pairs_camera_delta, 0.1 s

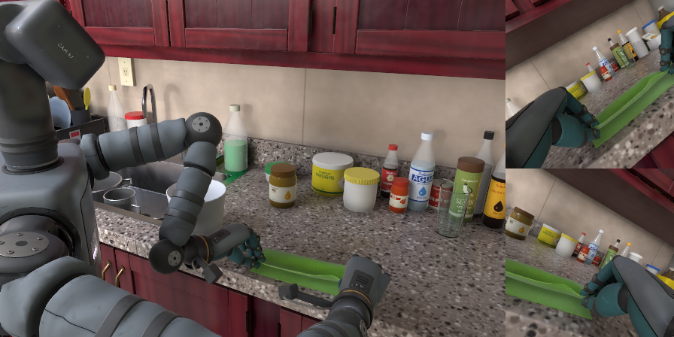R 200 226 775, 18 42 89, 44 -84 31, 0, tips 13 38 125, 21 49 125, 3 50 126, -13 49 122, -28 51 110. L 11 196 854, 53 59 61, -54 79 -30, 0, tips 15 -36 126, 21 -51 126, 4 -50 126, -13 -49 122, -28 -51 109. Camera 1448, 0 -93 -36

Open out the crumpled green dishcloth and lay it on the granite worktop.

R: position x=+3 y=-4 z=+1 rotation rx=-0.1 ry=+0.1 rz=+0.0 thumb thumb_x=+2 thumb_y=+3 thumb_z=-1 index index_x=+0 index_y=+4 index_z=+0 middle middle_x=+1 middle_y=+2 middle_z=-1 ring ring_x=+0 ring_y=+4 ring_z=+0 little little_x=+0 little_y=+4 little_z=+0 | L: position x=+3 y=-5 z=+2 rotation rx=+0.0 ry=+0.1 rz=-0.1 thumb thumb_x=+0 thumb_y=-6 thumb_z=-2 index index_x=+0 index_y=-2 index_z=+0 middle middle_x=+0 middle_y=-2 middle_z=-1 ring ring_x=+0 ring_y=-4 ring_z=+0 little little_x=+0 little_y=-4 little_z=+0
